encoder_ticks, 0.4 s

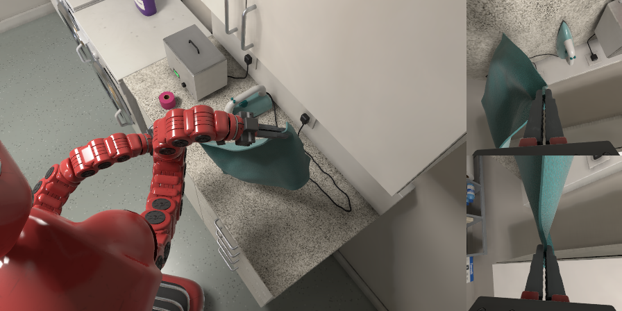R joints 3 19 -5 32 -80 -36 6, 520 -464 510, 30 -87 -40, 95 22 23, 3. L joints -26 6 27 31 59 -20 -3, 595 -141 274, 57 -70 -43, 82 54 21, 3. Torso joints 836. Camera 14 -415 1290, 47 8 -88, 18 -98 0
2077,2262,1987,2417,1138,1636,2120,3,1751,2114,2357,2406,2722,1816,2009,3,836

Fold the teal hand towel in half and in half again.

2233,2262,1839,2433,1035,1646,2059,0,1821,2170,2357,2420,2960,1725,1902,0,836
